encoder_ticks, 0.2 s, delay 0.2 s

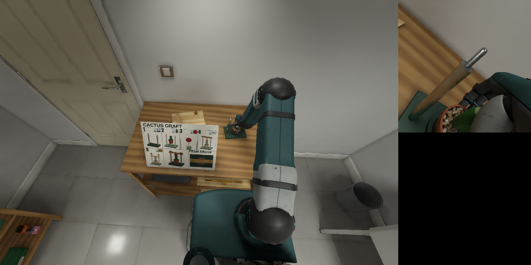R joints 6 60 101 -19 0, 637 -40 75, 1 0 -100, 100 -10 1, 54, tips 15 8 124, 21 77 125, 4 76 125. Torso joints 836. Base. Head 3 56. Camera 11 177 925, 55 3 -83, 6 -100 0
2111,2733,3199,1830,2050,54,15,8,124,21,77,125,4,76,125,836,0,0,2048,2086,2689

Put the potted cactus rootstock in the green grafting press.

2111,2725,3192,1860,2048,37,16,24,123,20,66,124,4,70,124,836,0,0,2048,2086,2689
